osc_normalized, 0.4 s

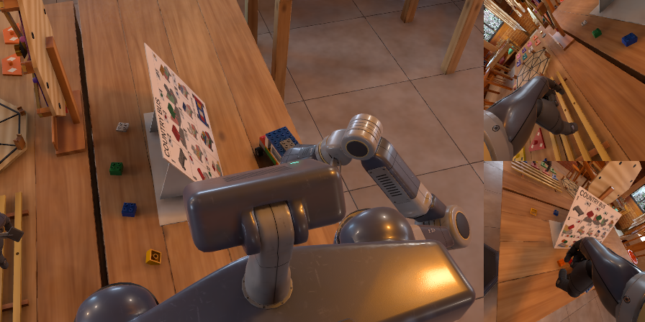R 361 -198 203, 0 0 -100, 66 75 0, 7, tips 18 31 107, 18 63 107, 7 43 74, -10 40 66, -21 39 60. L 481 449 114, 0 0 -100, -98 17 0, 48, tips 15 -3 124, 15 -90 125, 6 -43 74, -10 -40 66, -21 -39 59. Base. Camera -254 135 1129, 61 -20 -77, -32 -95 0

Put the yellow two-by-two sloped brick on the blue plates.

[-0.011, 0.003, 0.009, -0.001, -0.003, 0.000, 0.86, 0.000, 0.000, 0.000, 0.000, 0.000, 0.000, 0.000, 0.000, 0.000, 0.000, 0.000, 0.000, 0.000, 0.000, 0.000, -0.013, 0.001, 0.006, 0.000, 0.000, 0.000, -0.02, 0.000, 0.000, 0.000, 0.000, 0.000, 0.000, 0.000, 0.000, 0.000, 0.000, 0.000, 0.000, 0.000, 0.000, 0.000, -0.348, -0.014, 0.202]
